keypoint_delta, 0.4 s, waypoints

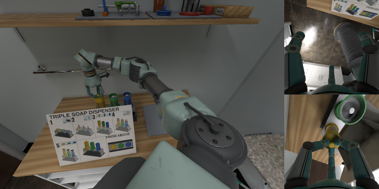R -278 458 512, -1 100 0, 12 0 -99, 12, tips 0 -14 146, 12 7 146, -12 7 146. L -399 210 68, 0 100 0, 65 0 76, 142, tips 0 82 147, 71 -41 147, -71 -41 147. Base. Head -50 41. Camera 693, 0 66 75, 100 0 0

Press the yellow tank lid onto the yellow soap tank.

R501499499498500510500500492t500495500i504503499m495503500 L500500499501499501501500501 B500500500 E500500
